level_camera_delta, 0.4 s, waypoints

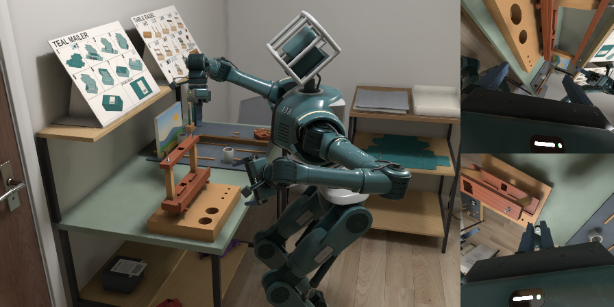R -128 573 1618, -2 97 -25, -34 23 91, 14. L 21 657 1305, -51 49 71, -28 -87 41, 110. Base. Camera 835, -1 39 92, 100 3 0

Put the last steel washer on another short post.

R504488445519488511486 L500500500500500500500 B500500500
